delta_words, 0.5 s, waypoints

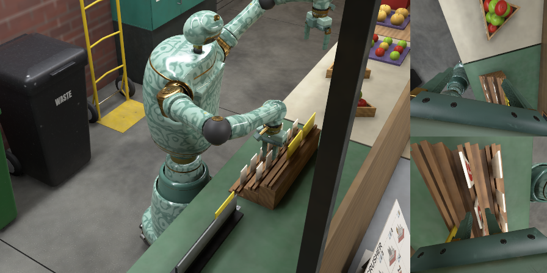R 252 1166 1447, 0 100 0, -85 0 53, 29. L 481 900 1903, 0 100 0, 50 0 -87, 110. Base. Camera 1297, 0 60 80, 100 0 0

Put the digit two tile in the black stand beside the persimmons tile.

R right 1 tipaway 0 close 29 L right 0
